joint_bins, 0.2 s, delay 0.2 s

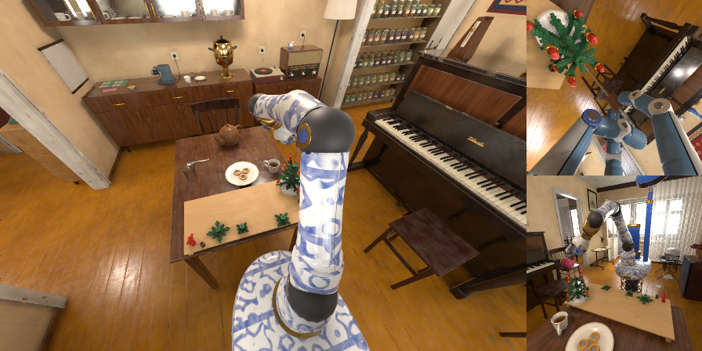R joints 24 27 28 88 -56 77 107, 552 -198 326, 2 -66 -75, 3 -75 66, 24, tips 0 29 103, 14 7 146, -14 6 146. Torso joints 513. Base. Head -18 47. Camera 16 127 778, 65 -21 -73, -31 -95 0

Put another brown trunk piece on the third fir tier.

129 139 130 137 117 120 146 16 128 128 128 128 128 128 128 128 128 128 128 128 128 128 128
